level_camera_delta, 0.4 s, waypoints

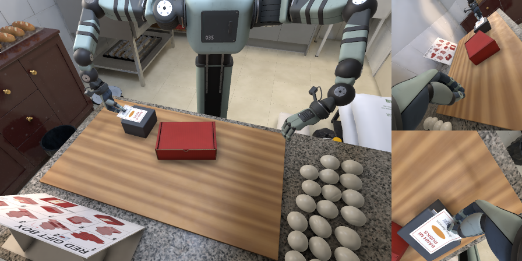R -345 673 726, 86 42 -28, -40 91 13, 0, tips 13 31 105, 18 43 106, 3 44 105, -11 41 102. L 303 586 502, -16 99 2, 93 15 33, 0, tips 12 -37 104, 18 -45 105, 3 -41 105, -10 -42 102. Base. Camera 1514, -2 75 67, 100 2 0

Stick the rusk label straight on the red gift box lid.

R500500500500500500501t503524489i499486494m501495497r500498500 L500500500t500497499i500503499m500502499r500500500 B500500500
